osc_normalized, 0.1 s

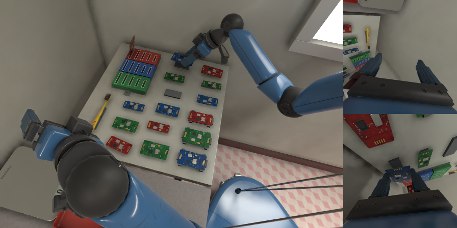R 635 -333 51, 56 19 -81, -19 98 10, 55. L 653 217 266, 85 -21 -48, 52 44 73, 94. Base. Camera 363 282 653, 25 -48 -84, -84 -54 6

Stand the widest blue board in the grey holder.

[0.008, 0.037, 0.051, 0.184, 0.038, -0.239, 0.00, 0.000, 0.000, 0.000, 0.000, 0.000, 0.000, -0.99, 0.000, 0.000, 0.000]
